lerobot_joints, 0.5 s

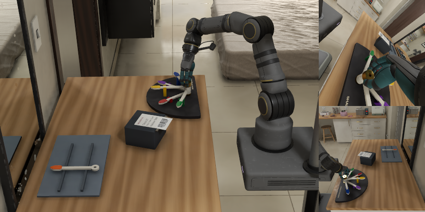R joints 70 25 22 88 25 85 -118, 359 -249 910, 0 0 -100, 45 89 0, 23, tips 12 21 104, 20 57 105, 5 57 105. Torso joints 431. Base. Camera 398 1547 1852, 4 -86 -50, -100 -2 -3
{"j1.pos": 69.8, "j2.pos": 24.9, "j3.pos": 21.7, "j4.pos": 87.6, "j5.pos": 25.0, "j6.pos": 85.0, "j7.pos": -117.7, "grip.pos": 29, "thumb_x.pos": 11.9, "thumb_y.pos": 21.2, "thumb_z.pos": 104.0, "index_x.pos": 19.9, "index_y.pos": 57.0, "index_z.pos": 104.9, "middle_x.pos": 5.3, "middle_y.pos": 57.3, "middle_z.pos": 105.4, "t1.pos": 431.1, "forward.pos": 0.0, "left.pos": 0.0, "turn_left.pos": 0.0}

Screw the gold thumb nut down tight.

{"j1.pos": 69.5, "j2.pos": -3.0, "j3.pos": 17.5, "j4.pos": 120.8, "j5.pos": 39.9, "j6.pos": 40.3, "j7.pos": -67.8, "grip.pos": 11, "thumb_x.pos": 13.7, "thumb_y.pos": 30.9, "thumb_z.pos": 101.8, "index_x.pos": 19.1, "index_y.pos": 51.7, "index_z.pos": 103.7, "middle_x.pos": 5.2, "middle_y.pos": 52.2, "middle_z.pos": 103.9, "t1.pos": 431.1, "forward.pos": 0.0, "left.pos": 0.2, "turn_left.pos": 0.0}
